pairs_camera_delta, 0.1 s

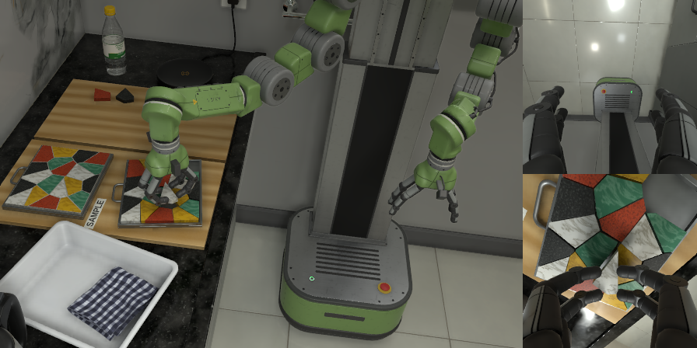R -216 51 1325, -6 74 67, 83 -33 45, 18, tips 18 -17 130, 18 16 130, -18 17 130, -18 -18 131. L 395 86 1385, -7 75 66, -99 -12 4, 126, tips 18 74 147, 18 -74 147, -18 -74 147, -18 74 147. Base. Camera 978, 7 -75 -66

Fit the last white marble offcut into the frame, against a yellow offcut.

R: position x=-1 y=+4 z=+2 rotation rx=-0.6 ry=-0.4 rz=+0.1 grip=-3 thumb thumb_x=+0 thumb_y=+1 thumb_z=-1 index index_x=+0 index_y=-2 index_z=-1 middle middle_x=+0 middle_y=-2 middle_z=-1 ring ring_x=+0 ring_y=+4 ring_z=-2 | L: position x=+0 y=+0 z=+0 | base forward=+0 left=+0 turn_left=+0.0
